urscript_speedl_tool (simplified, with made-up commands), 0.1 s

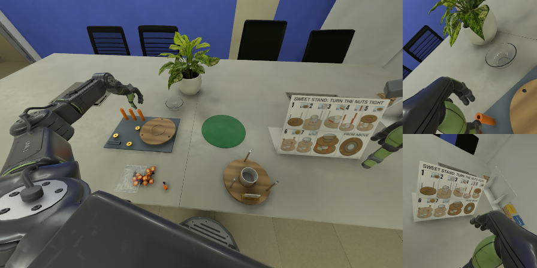R 439 289 185, -1 100 0, 77 1 64, 96, tips 15 -12 123, 21 106 124, 4 106 125, -13 107 122, -28 104 102. L -367 491 627, 0 100 0, -24 0 -97, 36, tips 15 -21 124, 23 -72 125, 6 -73 125, -10 -40 66, -22 -40 59. Base. Head 20 50. Camera 624, 0 77 64, 100 0 0

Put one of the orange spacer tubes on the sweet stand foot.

right: speedl(in_tool([0.000, 0.000, 0.000, 0.00, 0.00, 0.00]), a=5)
right: rq_move(0)
right: set_thumb([0.000, 0.000, 0.000])
right: set_index([0.000, 0.000, 0.000])
right: set_middle([0.000, 0.000, 0.000])
right: set_ring([0.000, 0.000, 0.000])
right: set_little([0.000, 0.000, 0.000])
left: speedl(in_tool([-0.018, 0.014, 0.070, 0.00, 0.00, 0.00]), a=5)
left: rq_move(169)
left: set_thumb([0.000, -0.053, -0.009])
left: set_index([0.001, 0.015, 0.001])
left: set_middle([0.001, 0.023, -0.009])
left: set_ring([0.000, 0.000, 0.000])
left: set_little([0.000, 0.000, 0.000])
set_base([0.000, 0.000, 0.00])
set_head([0.00, 0.00])
